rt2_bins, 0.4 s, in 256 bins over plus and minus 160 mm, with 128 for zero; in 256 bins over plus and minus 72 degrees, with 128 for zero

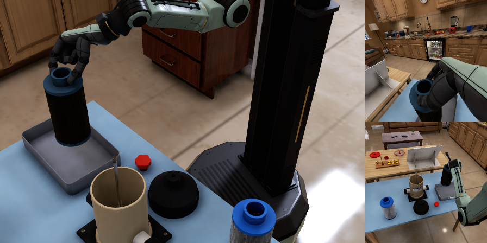R 697 23 377, 61 31 -73, 45 -89 0, 30, tips 20 22 148, 19 89 150, 8 53 76, -13 52 67. Camera 904 1093 1155, -35 -65 -67, -88 47 1

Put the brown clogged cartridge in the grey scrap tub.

0 133 86 92 128 128 121 222 127 128 128 128 128 128 128 129 127 128 128 128
